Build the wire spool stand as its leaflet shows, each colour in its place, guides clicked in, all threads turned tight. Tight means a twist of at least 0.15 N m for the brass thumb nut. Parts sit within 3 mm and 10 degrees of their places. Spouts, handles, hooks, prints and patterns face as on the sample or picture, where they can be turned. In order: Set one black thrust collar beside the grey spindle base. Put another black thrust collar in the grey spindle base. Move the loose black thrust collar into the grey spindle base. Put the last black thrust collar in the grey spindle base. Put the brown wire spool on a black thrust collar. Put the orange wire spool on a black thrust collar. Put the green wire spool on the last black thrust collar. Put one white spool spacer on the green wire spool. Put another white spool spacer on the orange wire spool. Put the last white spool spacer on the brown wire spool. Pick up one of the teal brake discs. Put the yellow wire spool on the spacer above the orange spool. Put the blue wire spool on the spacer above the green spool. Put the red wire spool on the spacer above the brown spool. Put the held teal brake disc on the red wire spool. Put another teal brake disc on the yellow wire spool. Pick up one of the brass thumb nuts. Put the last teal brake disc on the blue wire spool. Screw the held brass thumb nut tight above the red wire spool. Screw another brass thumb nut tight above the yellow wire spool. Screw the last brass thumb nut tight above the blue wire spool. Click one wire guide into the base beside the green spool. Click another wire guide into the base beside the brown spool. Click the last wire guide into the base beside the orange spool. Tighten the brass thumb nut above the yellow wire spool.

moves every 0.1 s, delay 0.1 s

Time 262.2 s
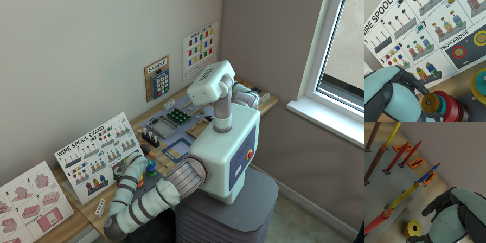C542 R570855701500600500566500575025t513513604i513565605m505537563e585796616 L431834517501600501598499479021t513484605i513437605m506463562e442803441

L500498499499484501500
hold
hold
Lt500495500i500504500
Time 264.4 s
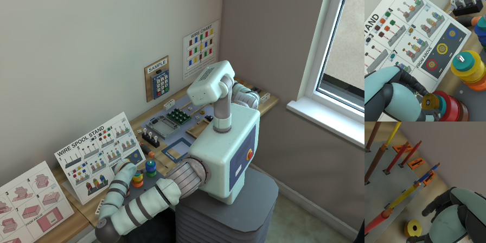C542 R570855701500600500566500575025t513513604i513565605m505537563e585796616 L431834517500600499537499407013t513478604i512443605m506463554e435779422

L500498499501548499500
L499498499500548500500
L499498499500548500500
L500499499500548499500
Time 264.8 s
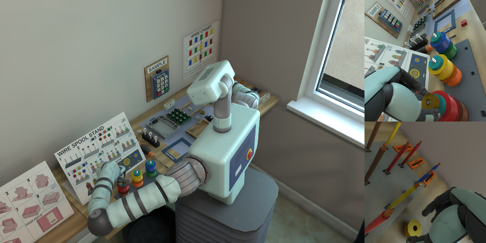C542 R570855701500600500566500575025t513513604i513565605m505537563e585796616 L431834517499600499466498406013t514477604i512442605m506462553e430773428

L501498499500548499500
L501498499500549499500t497491498i502512497
L501499499500548499500
L501498499500538500500t498495499i501506499
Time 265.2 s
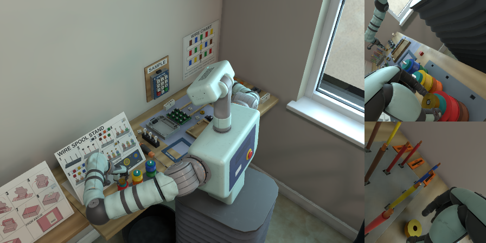C542 R570855701500600500566500575025t513513604i513565605m505537563e585796616 L431834517500600500412500453013t514478605i512443605m506462553e426775442

Lt500499500i500501500
L500499498500494500500t500501500i500499500
L500499498500471500500i500498500
L501499498499457500500t499502500i500498500
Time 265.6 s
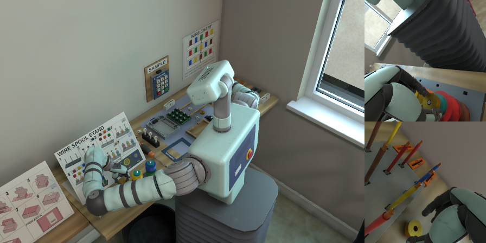C542 R570855701500600500566500575025t513513604i513565605m505537563e585796616 L431834517500600500407500464015t515479605i512441606m506462553e427775441

L500499498500453500500t500502500i500497500
L500499499501452500500t499504500i500496500m500501503
L500498499501451500500i500498500m500500505
L501498499500451500500m499500505
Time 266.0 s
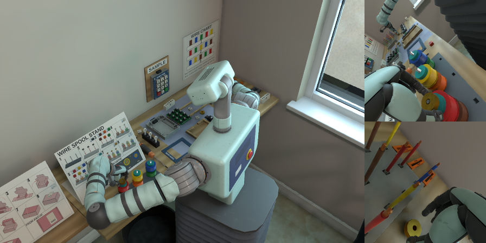C542 R570855701500600500566500575025t513513604i513565605m505537563e585796616 L431834517500600499453499412020t514482605i512437606m506463554e430773427

L502499499500453500500m499500505
L501499500501462500500i501500500m500501504
L500498500502480500500m500501503
L500498499m500500502
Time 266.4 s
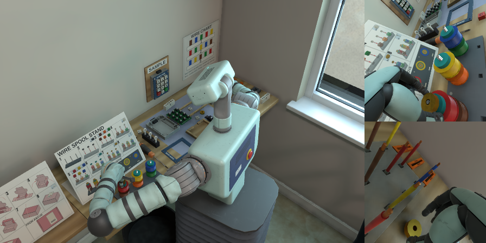C542 R570855701500600500566500575025t513513604i513565605m505537563e585796616 L431834517501600499513499401021t513484605i513437606m505463560e432773423

hold
Lm500500501
Lt500494500i500506500
hold
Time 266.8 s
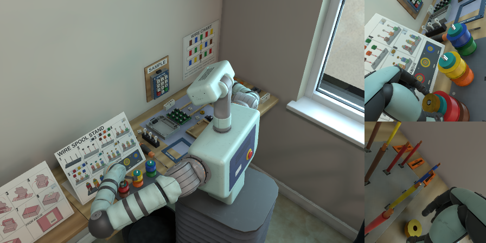C542 R570855701500600500566500575025t513513604i513565605m505537563e585796616 L431834517501600500514499401019t513483605i513438606m505463562e432773423

Lt500494500i500506500
Lt500499500i500502500
Lt500488496i501513496m500500499
Lt502475491i504525490m500500497
Lt504466485i506533484
Lm500500497
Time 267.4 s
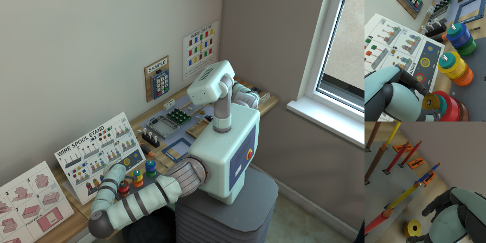C542 R570855701500600500566500575025t513513604i513565605m505537563e585796616 L431834517501600500514499401011t513478604i517444605m505463560e433773423

L501499499500503500500m500500497
L500499499500510501500
L499498498500515501500m500500497
L499498499500517500500
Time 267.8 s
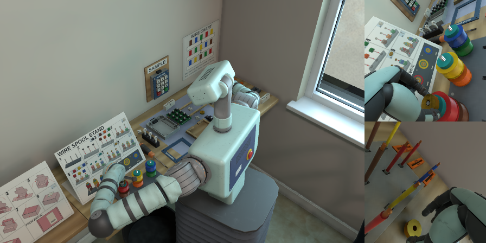C542 R570855701500600500566500575025t513513604i513565605m505537563e585796616 L432834517500600499504499400011t513477604i512444605m505463557e432771423

L499499499500517500500
L499499499500517500500m500500498
L500498499500517500500
L500498499500517500500
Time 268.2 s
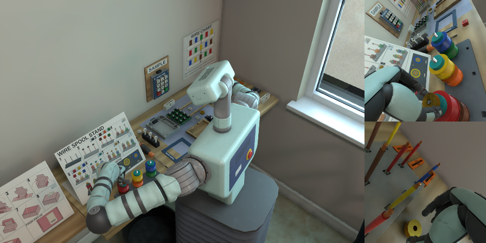C542 R570855701500600500566500575025t513513604i513565605m505537563e585796616 L431834517500600499478499402011t518477604i512444605m505463554e430770426

L500499499500517500500t497469486i506531485m500499499
L501498499501517500500
L501498499500517500500
L501498499500518500500
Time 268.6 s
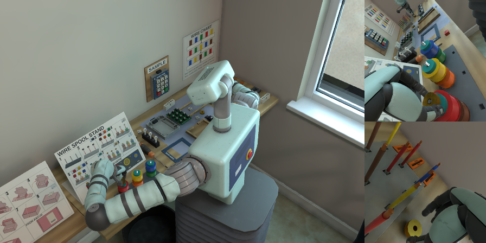C542 R570855701500600500566500575025t513513604i513565605m505537563e585796616 L431834517500600500454500411011t519476604i512444605m505462553e429771429

L501498499500514500500t495469486
L501498499500507500500
hold
Lt494469485i506532484
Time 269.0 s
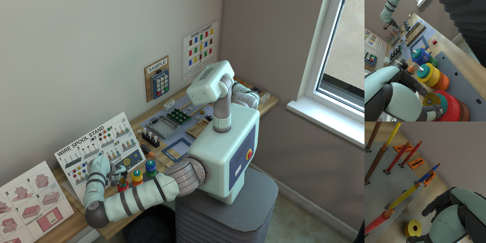C542 R570855701500600500566500575025t513513604i513565605m505537563e585796616 L431834518500600500441500420011t519476604i512444605m505462553e428772431

hold
Lt496482494i503519494
Lt499498500i500502500
Lt500501500i500499500
Lt500501500i500499500
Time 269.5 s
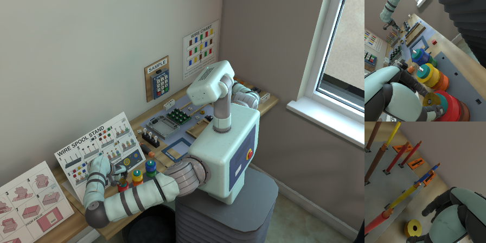C542 R570855701500600500566500575025t513513604i513565605m505537563e585796616 L431834518500600500441500420013t520478605i512443605m505462553e428772431

Lt499501500i500499500
Lt499502500i500498500
Lt497506500i500494500m500501503
Lt495506500i501495500m500500505
Lt495504500i501498500m500500505
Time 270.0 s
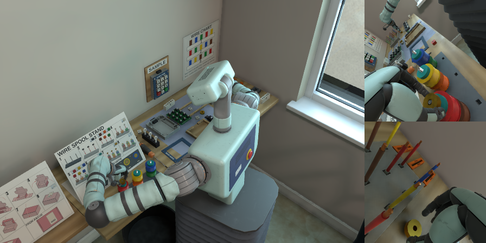C542 R570855701500600500566500575025t513513604i513565605m505537563e585796616 L431834518500600500440500420019t518482605i512438605m505463555e428772432

Lt496501500m500500505
Li500501500m500501504
Lm500501503
Lm500500502
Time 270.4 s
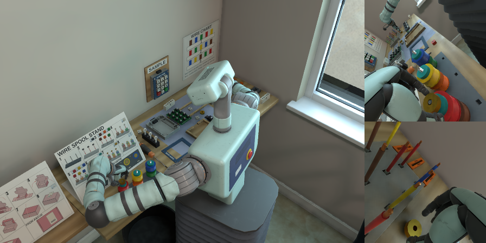C542 R570855701500600500566500575025t513513604i513565605m505537563e585796616 L431834518500600500440500420022t513485605i513437605m505464561e428772432

hold
hold
R501502499t500503500i500498500
R501505499t501507499i501494499m500500498
R500506498t500502500i500498500m500500499
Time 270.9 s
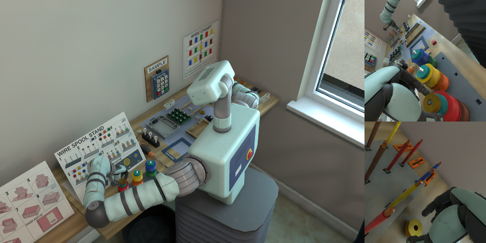C542 R570857701500600500566500575021t513516604i513563605m505537562e584796616 L431834518500600499440500420022t513485605i513437605m505463562e428772432

R500506498t500506499i500494499m500500499
R500504499t500503500i500497500m500500501
R500501499i500496500
Rt500503501
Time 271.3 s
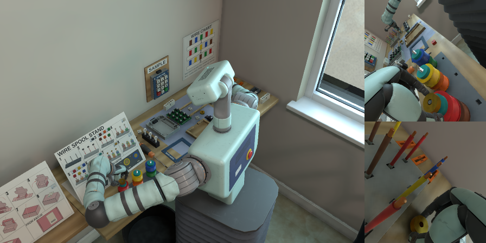C542 R570859701500600500566500575015t513520604i513559605m505537562e583797616 L431834518500600499440500420022t513485605i513437605m505463562e428772432

Rt500498500i500501500
Rt500502500i500497500m500500499
Rt500507499i500493499m500500497
Rt501511498i501489498
Rm500500497
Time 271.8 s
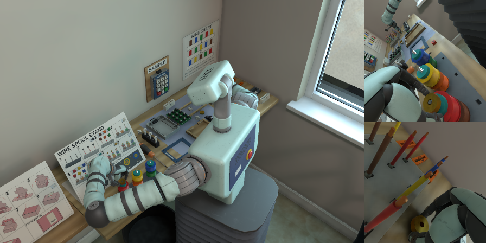C542 R570859701500600500566500575014t513521604i513557605m505537560e583797616 L431834518500600499440500420022t513485605i513437605m505463562e428772432

Rt500511497i501489497m500500497 L500499499
R500492499 L497497501
R500484498m500500497 L493493504
R499473497500499500500 L487488510
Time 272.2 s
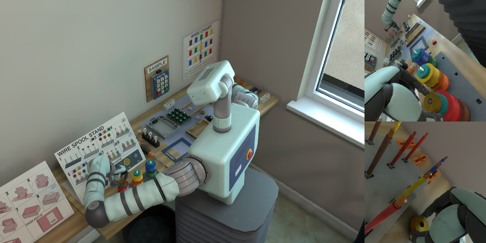C542 R570857701500600500566500575013t513522604i512557605m506537557e584796616 L430833518500600499440500420022t513485605i513437605m505463562e428772433

R497462494500498500500 L481483516
R492457487500495500500m500500498 L476479520
R486458479500492500500 L473477523
R479467470500488500500e522497490 L474478521
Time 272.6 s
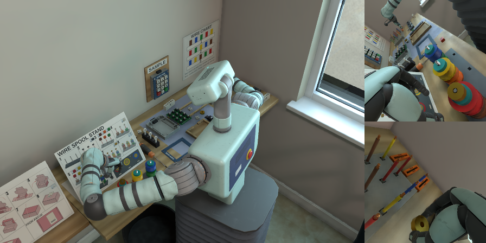C542 R567842697500600501561499579013t513522604i512557605m506537555e593794614 L421826526500600499440500420022t513485605i513437605m505463562e425769443

R474479463499485500500m500501499e521500488 L478481517
R471488458499483500500e517503487 L485486512
R469494456499483500500e513505487 L492491507
R469495456499483501500 L497495502
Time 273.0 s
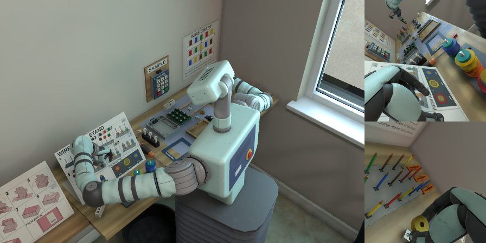C542 R555834681501600501542499591013t513522604i512557605m506538553e601795608 L412819534500600499440500420022t513485605i513437605m505463562e423767451

R469496456499482501500
R469496456499482500500
R468497456499482500500
R468496457499482501500
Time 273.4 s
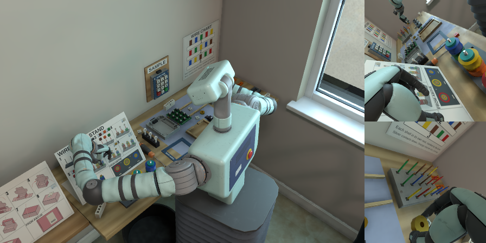C542 R541833662501600501516499599013t513522604i512557605m506538553e604797604 L412818534500600499440500420022t513485605i513437605m505463562e423767451

R469496457499482501500e499502500
R469496456499482500500 L500498499
R469496456499482500500
R468496457499482501500
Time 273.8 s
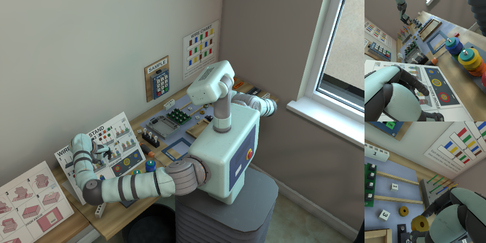C542 R528831643501600501489499599013t513522604i512557605m506538553e602799604 L411818534500600499440500420022t513485605i513437605m505463562e423767451

R468496457499482501500
R469496456499482500500
R469496456500482500500
R468496457500482501500
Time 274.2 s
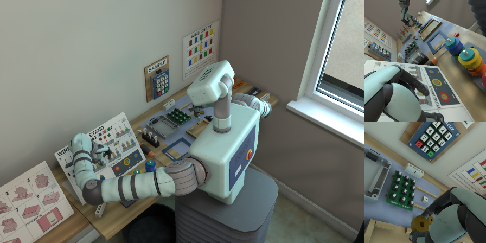C542 R514830625501600501463500593013t513522604i512557605m506538553e594804605 L411818534500600499440499420022t513485605i513437605m505463562e423767451

R468496456499482501500
R469496456499482500500
R469495457499482500500e466511503
R468495457499481500500
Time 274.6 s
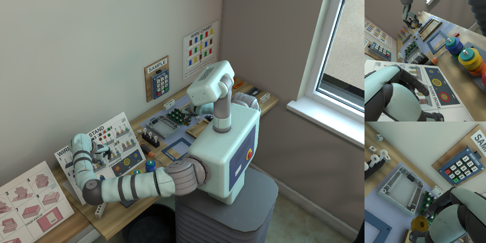C542 R500829606500600501439499579013t513522604i512557605m506538553e581810606 L411818534500600499440500420022t513485605i513437605m505463562e423767451

R468496456499481501500
R469496456499482501500
R469495456499482500500
R469496456499482500500
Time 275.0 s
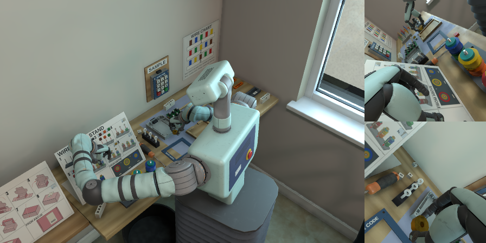C542 R486828587500600501420500560013t513522604i512557605m506538553e564815603 L411818534500600499440500420022t513485605i513437605m505463562e423767451

R469496456499482501500
R469495457500482501500e459499494
R469495457500482500500
R469496457499482500500
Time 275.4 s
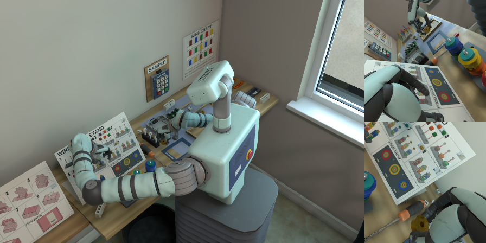C542 R472826568500600501407500536013t513522604i512557605m506538553e545815599 L411818534500600500440500420022t513485605i513437605m505463562e423767451

R469496457499482500500
R470495457499482501500
R470495457499482501500
R471496458499482500500
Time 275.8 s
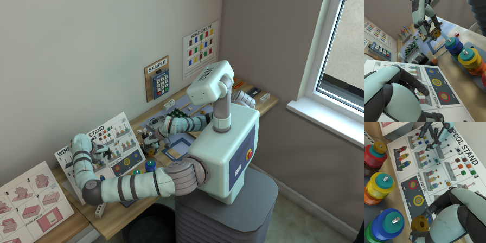C542 R458825550500600500401500510013t513522604i512557605m506538553e528813593 L411818534500600500440500420022t513485605i513437605m505463562e423767451

R473496461499483501500t499510498i502489497m500500499
R479500470500487501500
R485504479500491501500
R492508489499495501500
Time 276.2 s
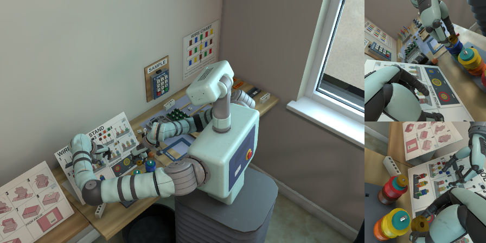C542 R448826535500600501401500488013t512521604i513556605m506538552e518809587 L411818534500600500440500420022t513485605i513437605m505463562e423767451

R498510496
R501506499
hold
hold
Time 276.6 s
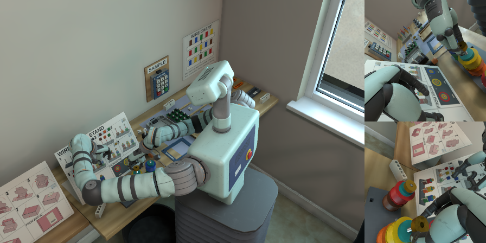C542 R446829533500600500401500485013t511521604i513556605m506538552e518810586 L411818534500600500440500420022t513485605i513437605m505463562e423767451

Rt502511498
hold
hold
R502499501 L502498501
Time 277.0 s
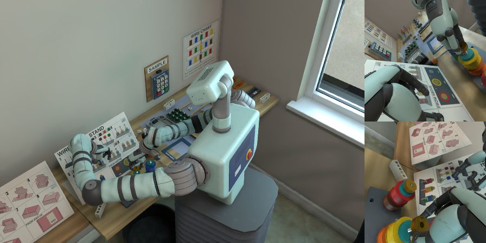C542 R446829533500600500401500485013t512521605i513556605m506538552e518810586 L411818534500600500440500420022t513485605i513437605m505463562e423767451

L503498501
R502498501
hold
hold
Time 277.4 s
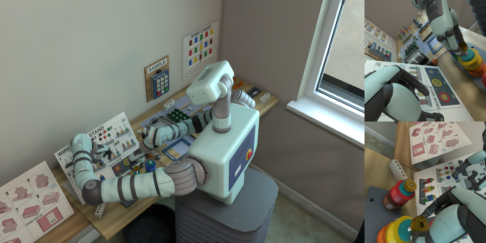C542 R446829533500600500401500485013t512521605i513556605m506538552e518810587 L412818534500600500440500420022t513485605i513437605m505463562e423767451

hold
R501500500
R501501500
R501502500
R501503500
R502503500
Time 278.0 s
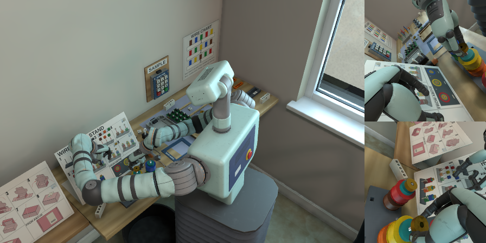C542 R446831533500600500401500485013t512521605i513556605m506538552e519810587 L412818534500600500440500420022t513485605i513437605m505463562e423767451

R502503500
R501503500
R501503500
R501502500
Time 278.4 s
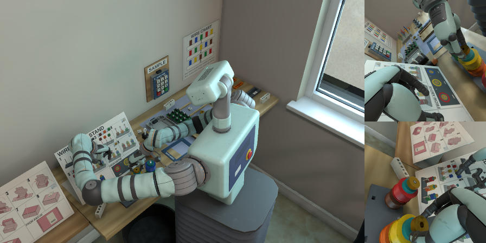C542 R446833533500600500401500485013t513521605i513556605m506538552e520811586 L412818534500600500440500420022t513485605i513437605m505463562e423767451

hold
hold
R501499500500508500500e498501497 L501499501
R501499500500515500500e496500494
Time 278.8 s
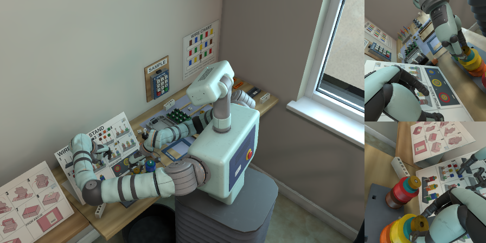C542 R446833533500600500401500487013t513521605i513556605m506538552e519811586 L412818534500600500440500420022t513485605i513437605m505463562e423767451

R501499501500518500500e494499494
R502499501500517500500t501509498i501493499
R502499501500510500500t500503500i500497500
R503498501t500499500i500500499
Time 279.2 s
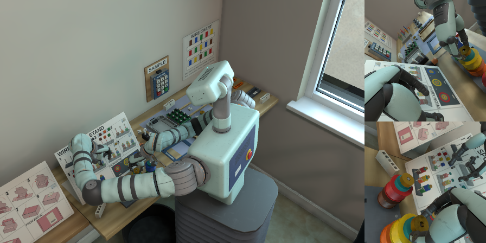C542 R446833533500600500401500511013t513521605i513557605m506538552e518812582 L411818534500600500440500420022t513485605i513437605m505463562e423767451

R504498501t500498500i500501500
R505499500t500498500i500501500
R506499500t500497500i500501500
R507498500t500494500i500503500m500500502
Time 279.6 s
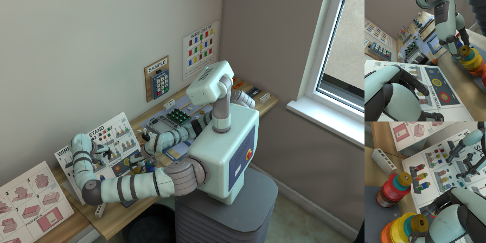C542 R447833533500600500401500512018t512519605i513561606m506538552e519812582 L411818534500600500440500420022t513485605i513437605m505463562e423767451

R510499504500499500500t500492500i500507500m500499505
R513499509500498500500m500498506
R514499509500497500500i500502499m500499506
R514499506500496500500m500500505e508499513
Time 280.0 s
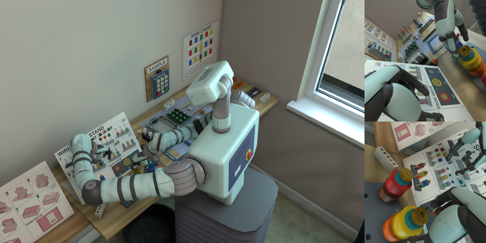C542 R451833535500600500401500510029t512512605i512572606m506536558e523814586 L411818534500600500440500420022t513485605i513437605m505463562e423767451

R515498502500496500500
R515498498500497500500i501496500
R511499491500497500500i502495500
R507499486500496500500
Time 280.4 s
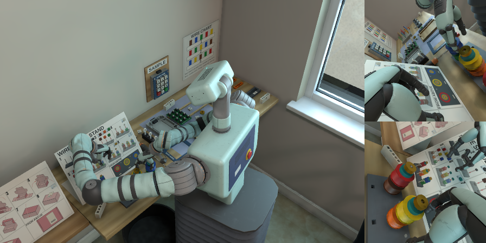C542 R457833536500600500400500505030t512511605i512570605m506536562e526814588 L412818534500600500440500420022t513485605i513437605m505463562e423767451

R501499485500496499500i502499501m500500501
R494499487500496499500
R490499490500496500500i501503501
R487499494500496500500i500505501
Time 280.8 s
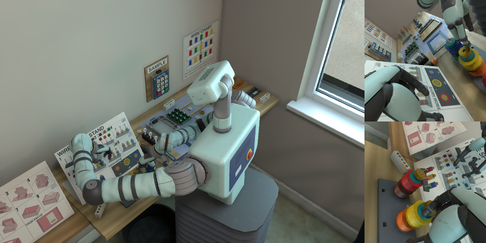C542 R456833530500600500400500499026t512511605i513563605m506536562e523814585 L412818534500600500440500420022t513485605i513437605m505463562e423767451

R486499501500497500500i500506501
R488499506500497500500i499506500
R492499511500497501500
R497498514500497501500i498503499
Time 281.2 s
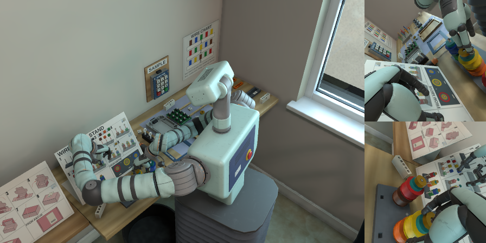C542 R451833530500600500400500494029t512511605i514570606m506536563e520811587 L411818534500600500440500420022t513485605i513437605m505463562e423767451

R501498514500497500500
R505498512500497500500i498498500
R508499511500497500500i499495500
R510499509500497500500i500494500
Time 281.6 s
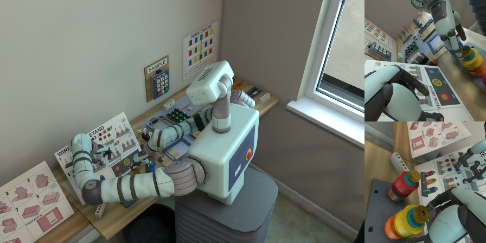C542 R451833536500600500401500489032t512511605i512575605m506536563e523810592 L411818534500600500440500420022t513485605i513437605m505463562e423767451

R513498505500496500500i501493500e508497512
R515499501500496500500i501493500
R513499494500497500500i501493500
R509499488500497500500i502495500
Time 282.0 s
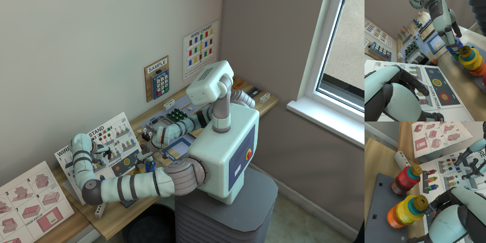C542 R456833538500600500401500484029t512511605i512568605m506536563e526810596 L412818534500600500440500420022t513485605i513437605m505463562e423767451

R503499486500496500500i502498500
R498499486500496500500
R493499489500496500500i500503501
R489499492500496500500i500505501
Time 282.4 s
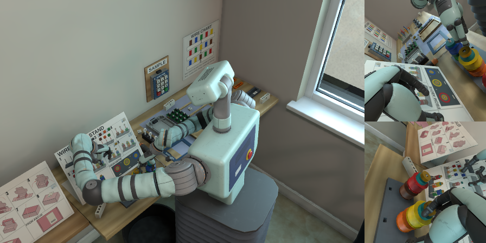C542 R457833532500600500402500479026t512511605i513562605m506536563e523810593 L412818534500600500440500420022t513485605i513437605m505463562e423767451

R487499498500497500500i500506501
R487499503500497500500i499507500
R490499509500497500500
R494498512500497500500i498505500
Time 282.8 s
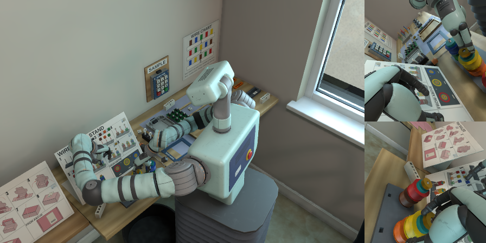C542 R451833531500600500404500473029t512511605i514569606m506536563e520807593 L412818534500600500440500420022t513485605i513437605m505463562e423767451

R498498509i498501500
hold
Ri499497499
Ri500496499
